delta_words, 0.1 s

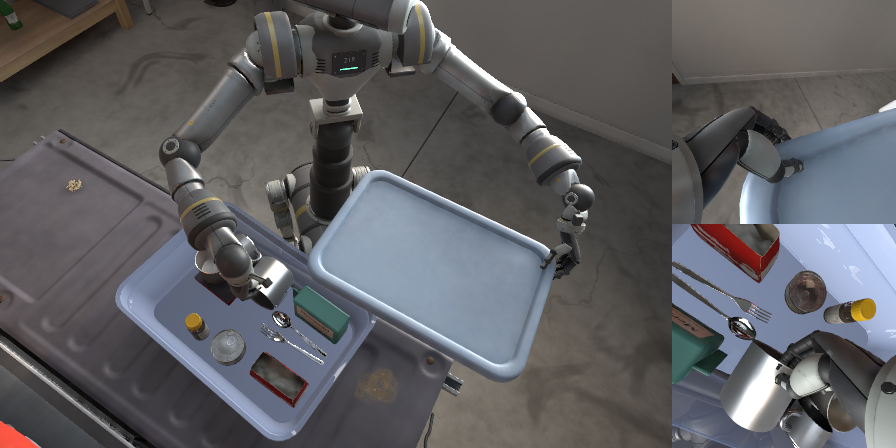R -147 1011 445, 42 73 54, -51 68 -52, 0, tips 11 37 102, 20 48 104, 6 46 106, -8 34 49, -18 33 44. L 620 981 487, -64 63 -43, -75 -40 53, 24, tips 16 -19 105, 18 -58 106, 3 -53 106, -10 -46 102, -22 -46 91. Camera 1132, 4 85 53, 100 -5 0

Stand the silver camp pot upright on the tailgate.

R right 13 down 1 near 10 tipaway 2 cw 5 tipleft 3t508532478i496482492m497477484r500501499l500501499 L right 0 tipright 1 close 15t495456477i499532486m501520488r500503498l500500500
